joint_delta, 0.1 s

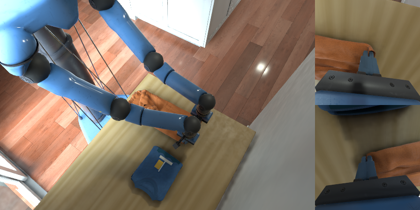R joints -16 47 47 1 -98 -70, 654 -50 28, -6 0 -100, -100 8 7, 3. L joints -13 48 45 1 -97 -81, 665 79 31, -7 0 -100, 100 -7 -7, 3. Torso joints 600. Base. Camera 757 -416 1135, -26 38 -89, 87 49 -5

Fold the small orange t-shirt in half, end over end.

R495470579496461505499 L498462593496460502498 B500500500
